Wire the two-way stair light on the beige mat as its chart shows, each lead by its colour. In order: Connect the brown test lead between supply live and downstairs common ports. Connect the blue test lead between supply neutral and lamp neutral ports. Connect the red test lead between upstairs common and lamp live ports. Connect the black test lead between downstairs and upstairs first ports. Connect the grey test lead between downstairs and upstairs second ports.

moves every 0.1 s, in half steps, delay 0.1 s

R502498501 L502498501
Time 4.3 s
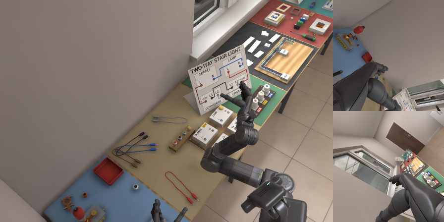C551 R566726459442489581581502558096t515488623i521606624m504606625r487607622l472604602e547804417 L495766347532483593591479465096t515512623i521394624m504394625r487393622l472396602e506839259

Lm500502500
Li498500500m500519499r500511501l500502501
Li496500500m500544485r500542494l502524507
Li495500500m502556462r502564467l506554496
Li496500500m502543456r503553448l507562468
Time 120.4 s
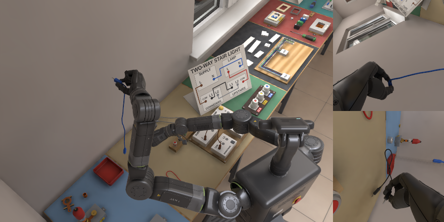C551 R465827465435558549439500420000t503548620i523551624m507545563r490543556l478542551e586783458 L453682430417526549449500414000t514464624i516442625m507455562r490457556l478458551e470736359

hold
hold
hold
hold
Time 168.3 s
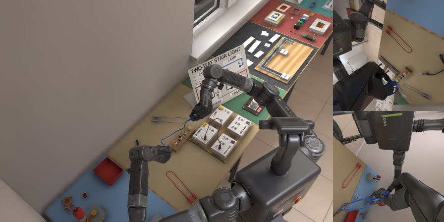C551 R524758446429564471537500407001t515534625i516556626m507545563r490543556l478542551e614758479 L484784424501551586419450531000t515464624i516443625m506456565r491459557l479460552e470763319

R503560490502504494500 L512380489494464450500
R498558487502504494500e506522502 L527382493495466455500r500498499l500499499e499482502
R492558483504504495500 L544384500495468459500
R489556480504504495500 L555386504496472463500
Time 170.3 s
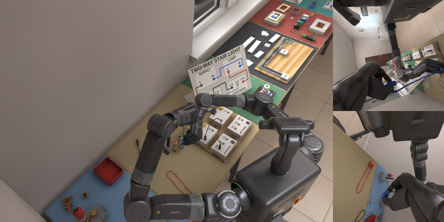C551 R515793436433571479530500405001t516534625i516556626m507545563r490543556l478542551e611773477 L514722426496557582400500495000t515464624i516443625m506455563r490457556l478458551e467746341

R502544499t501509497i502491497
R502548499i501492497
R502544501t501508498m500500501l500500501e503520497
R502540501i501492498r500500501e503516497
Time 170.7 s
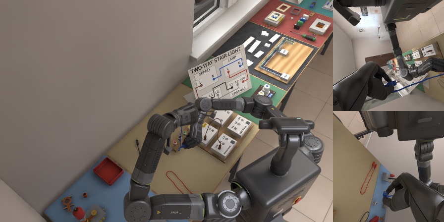C551 R515801436433571479530500405002t516534625i516556625m507545563r490543556l478542551e612778477 L514722426496557582400500495000t516464624i516443625m506455563r490457556l478458551e467746341

R502530501t500507498i501493498
R504524499m500500501r500499501l501499501
R504516499m500500502r500499501l501499501
R502508499
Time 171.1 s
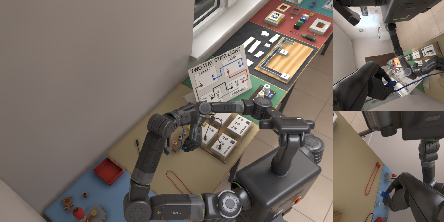C551 R515808436433571479530500405002t516533625i516556626m507545564r490542557l478541552e612781476 L514722426496557582400500495000t516464624i516443625m506455563r490457556l478458551e467746340

Rr500500501
Rl500500501
hold
hold
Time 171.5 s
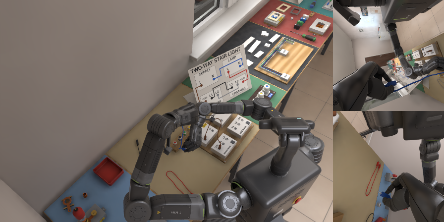C551 R515809436433571479530500405002t515533625i516556626m507545565r490542558l478541553e612782476 L514722426496557582400500495000t516464624i516443625m506455563r490457556l478458551e467746340

hold
R493504496
R483510493
R479514492
R483512493
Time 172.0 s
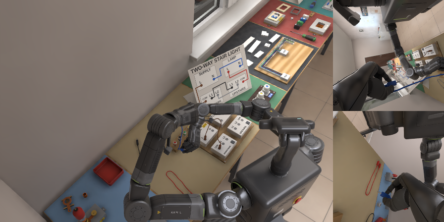C551 R512810435433571479530500405002t515533625i516556626m507545565r490542558l478541553e611783475 L514722426496557582400500495000t516464624i516443625m506455563r490457556l478458551e467746340

hold
hold
hold
R502498501
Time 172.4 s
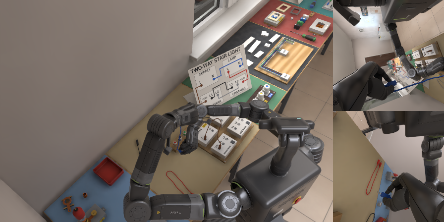C551 R511811435433571479530500405002t515533625i516556626m507545565r490542558l478541553e609783474 L514722426496557582400500495000t516464624i516443625m506455563r490457556l478458551e467746340

R500498500501500496500
R498498499505500483500
R499498498510500472500
R497498495513500464500
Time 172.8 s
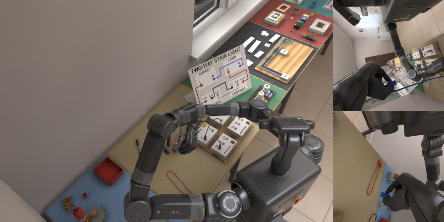C551 R510811435437575480530500405002t515533625i516556626m507545565r490542558l478541553e607782473 L514722426496557582400500495000t516464624i516443625m506455563r490457556l478458551e467746340

R497498495513500464500e446450478
R497498497510500467500
R500498500507500475500e462460480
R502498499504500487500
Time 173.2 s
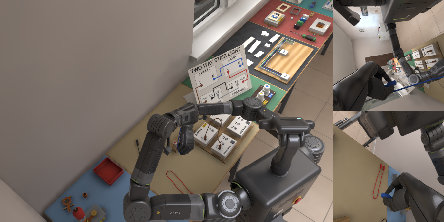C551 R510812435456589486530500405002t515533625i516556626m507545565r490542558l478541553e597773470 L513722426496557582400500495000t516464624i516443625m506455563r490457556l478458551e467746340

R502498501
hold
hold
R519478514499506502500 L506502502
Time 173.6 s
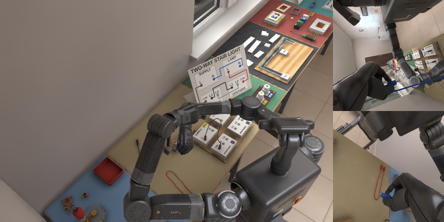C551 R510812435460591487530500405002t515533625i516556626m507545565r490542558l478541553e595770468 L514722426496557582400500495000t516464624i516443625m506455563r490457556l478458551e467746341

R536454532499512504500t501512496i502489496m500500501 L509508505
R563430561497522510500t502518494i503484493m499500500e592476556 L514514510
R583420579496530513500t502520493i503482492m500500499r500500499l501501499e621472563 L519520514
R595424593497538516500m500500498r500501498e645476560 L523532521
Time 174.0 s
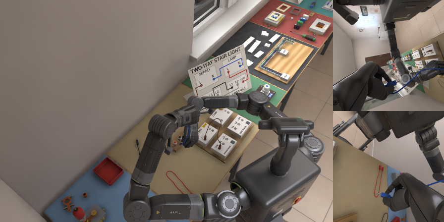C551 R518803443455589491521500402001t515534624i516556625m506545566r490542558l478541553e604768474 L515724428496557582400500495000t516464624i516443625m506455563r490457556l478458551e466746341

R599434594497542518500m500500498l500501498e651486547 L527544529
R598452592499544518500m500500498e654498531 L535560537500498500500
R597468589501546519500e658504516 L540576547502498501500
R597486589503550520500e656510500 L549588554501498502500
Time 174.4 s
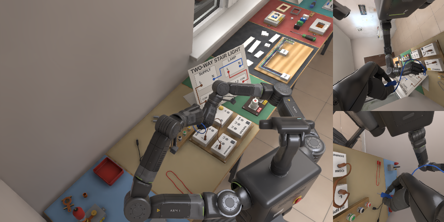C551 R536792461444583504492500400001t515534624i516555625m507545564r490543557l478542551e633765484 L520734434495557582400500495000t516464624i516443625m506455563r490457556l478458551e466749342

R595500589503550520500e652514487 L551594559501498502500
R594514591504550520500e645518474 L557598563501496502500
R594526591506550521500e636518463 L558604565504496501500
R595538589509548519500e629518453 L558606565504496501500
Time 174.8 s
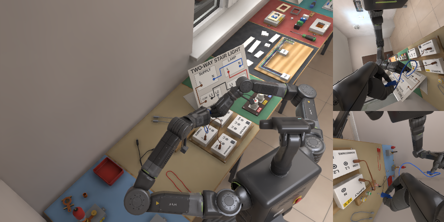C551 R554792480438574526459499409001t515534624i516555625m507545563r490543556l478542551e662767482 L530753446493556582400498493000t516464624i516443625m506455563r490457556l478458551e465752349

R593546588509546517500e616516447 L558608565503498503500
R591558587510544515500e602514445 L556608565503498503500
R587570586511542514500 L554610564501496502500
R577586577511538512500 L552610563502496501500
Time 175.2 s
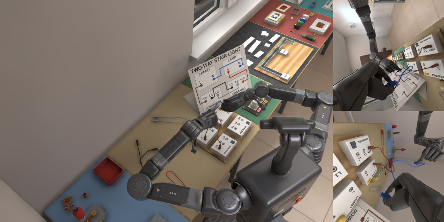C551 R572802498442565549433497426001t515534624i516555625m507545563r490543556l478542551e685770473 L541775459491555583400497491000t516464624i516443625m506455563r490457556l478458551e467757363

R566594566510532507500 L552612563503496503500
R544586542507520504500 L549614560503496503500
R523564521 L546616557
R507540506 L539620551502496501500
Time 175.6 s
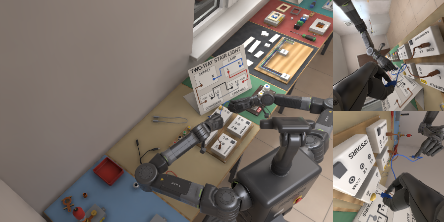C551 R584819511449559563421497439001t515534624i516555625m507545563r490543556l478542551e695774465 L551797472488554584401496489000t516464624i516443625m506455563r490457556l478458551e472770379

R502524501 L533622543
L519598527
L509570513
R499496498 L501540504
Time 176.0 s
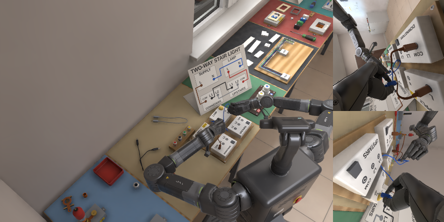C551 R584824511449559563421497439001t515534624i516555625m507545563r490543556l478542551e695777465 L557818479487553584401496487000t516464624i516443625m506455563r490457556l478458551e480787387

L500524500
L498510499
hold
hold
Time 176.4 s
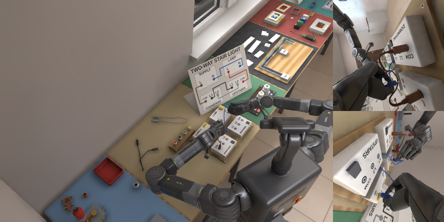C551 R584823511449559563421497439001t515534624i516555625m507545563r490543556l478542551e695777465 L557823480487553584401496487000t516464624i516443625m506455563r490457556l478458551e481791386

hold
hold
hold
R497496497 L497498497
R495496496 L495498496
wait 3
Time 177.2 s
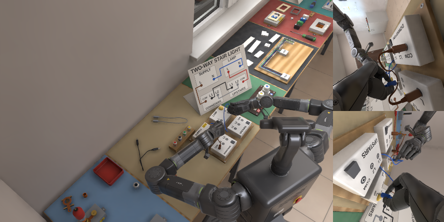C551 R584823511449559563421497439001t515534624i516555625m507545563r490543556l478542551e694777465 L556823480487553584401496487000t516464624i516443625m506455563r490457556l478458551e481791386

R501502498504500507500 L500502500495500496500
R501508498509500513500 L498504499492500493500
R502508501 L498506499492500493500
R500504500503500505500
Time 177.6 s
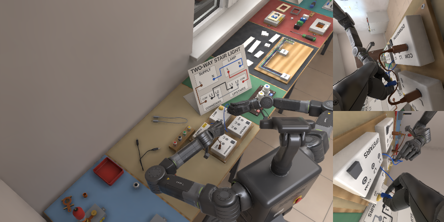C551 R584824511447555564421496439001t515534624i516555625m507545563r490543556l478542551e695779464 L556823480488556582401497487000t516464624i516443625m506455563r490457556l478458551e481790387

R499500498501500502500 L499504498
R499504496 L499504498
R499504496 L499506498
R501504496 L501504498
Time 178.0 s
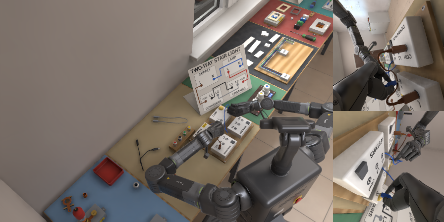C551 R584825511446553565421495439001t515534624i516555625m507545563r490543556l478542551e695780463 L556825480489558581401498487000t516464624i516443625m506455563r490457556l478458551e481790387

R501508496 L501508498
R501510498 L501510498
R499514498 L498514499
R499516498 L498518499
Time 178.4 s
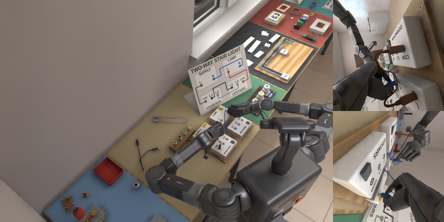C551 R584827511445552565421495439001t514535624i516556625m507545563r490543556l478542551e695781463 L557826480489557581401499487000t515464624i516443625m506455563r490457556l478458551e481791387

hold
R498508499t505519494i503482493r500500499 L496510499
hold
hold
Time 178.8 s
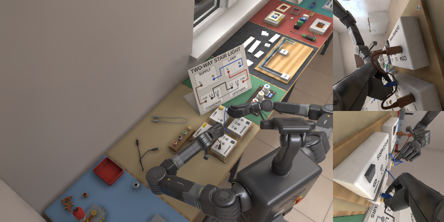C551 R584828511445552566421494439000t513535624i516556625m507545563r490543556l478542551e695783463 L557827480489557582401499488000t513464624i516443625m506455563r490457556l478458551e482792386

hold
R496502501482498484500t503509498i502490497 L495506503478498498500t502491497i502509497
R494498505464498468500t500499500i500499500 L496502505456498493500t501500500i500501500
R493494508454498459500i500501500 L495496509443498494500t501501500i500499500
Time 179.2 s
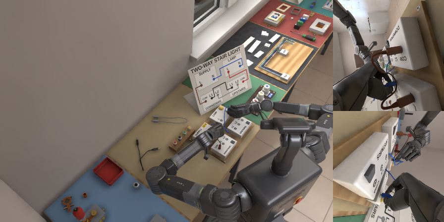C551 R584828511446555564421494439001t513535624i516556626m507545563r490543556l478542551e694782464 L557827480489560579401499487000t512464624i516443625m506455563r490457556l478458551e481790388

R493492508452500459500t501499500i500502500 L493492508442500493500t501502500i499498500
R493482508454500459500t501499499i500502499 L496482507442500491500t501502500i500498500
R494476507456500460500t500498500i499503500 L498478506442500491500t500502500i499498500
R493472504456498460500t501495500i499507500m500500503r500499504l501499503 L501474504442500491500t500503500i500497500
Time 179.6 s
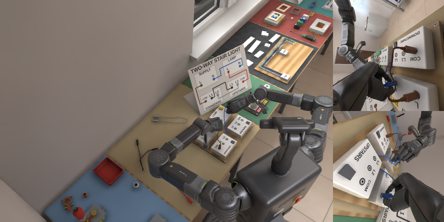C551 R584828512465584541421496439004t513533625i516558626m507545563r490543556l478542551e684776472 L556827481492585551401498487004t513467624i516440625m506455563r490457556l478458551e484773398

R493472504454498459500t501497500i499506500m500500505l500499503 L501474504442500491500m500500501r500501501l500500501
R492472506453498461500m500497506r500498507l501498506 L501472504445498490500t501502500i500497500m500502504r500502504l500502504
R492472506457498462500t501500500i500501500m499499508l500499504 L501472504447498490500m500502505l500501503e556484550
R496480501472500475500m499501506r500500503l500500503 L499480502464500494500t501501500m500501508r500502506l500501504
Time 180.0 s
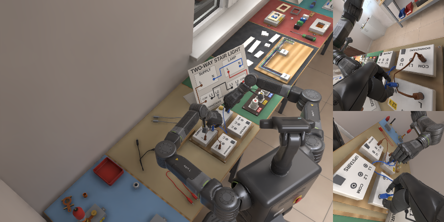C551 R583824513489599512421499439010t514529624i515565626m507544567r490542560l478541554e668773480 L556823481498599516401500487008t513469624i516437625m506456564r490458557l478458552e493771408

R499488498489500488500m500501504r500500502l500500502 Lt501501500r500500504
Rm500500502r500500502 Lr500500503l501502504
Lt501501501m500500502r500500502
Rm500500501r500500502l501500501 Lm500500502r500500502l501501503
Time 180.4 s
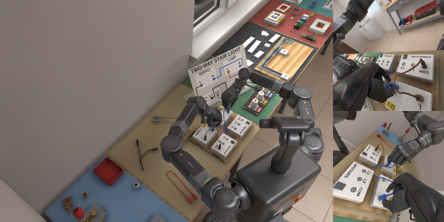C551 R583821513500600500421500439010t515529624i515565626m506544573r490541564l478540558e660771483 L557821481501600500401501487009t515470624i516436625m506457572r490459563l478460556e498769412

Rr500499501 L499498498r500500502
Lr500500502
Rl500499501 Ll500500501
L499504489514500502500
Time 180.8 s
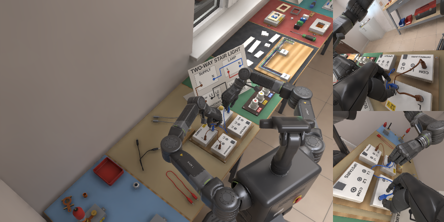C551 R583821513500600500421500439010t515529624i515565626m506543574r490540566l479540559e660771483 L556821481500600500401500487010t515471625i516436625m507457574r490459565l479461559e498769412

L500514479536500506500
L499526468554500508500
L501532467560500507500
L503534470557500506500
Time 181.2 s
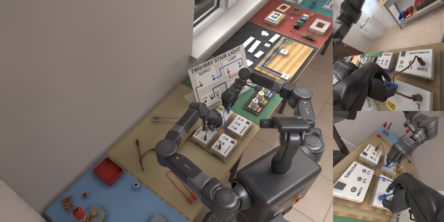C551 R583821513500600500421500439010t515529624i515565626m506543574r490540566l479539560e660771483 L556824479497598519401499487010t515471625i516436625m507457574r490459566l479461560e490770405

L505534476553500505500e464512454
L505526485541500504500
L502514494t500499499
L498506506
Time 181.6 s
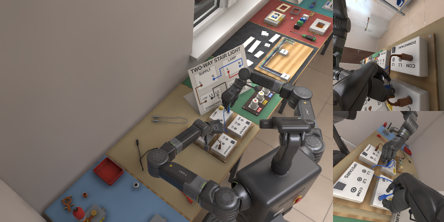C551 R583821513500600500421500439010t515529624i515564626m506543574r490540566l479539560e660771482 L557830476493585552401500487009t515471625i516436625m507457574r490459566l479461560e482772396

L495502515
L496500522
L494502527
L495502524
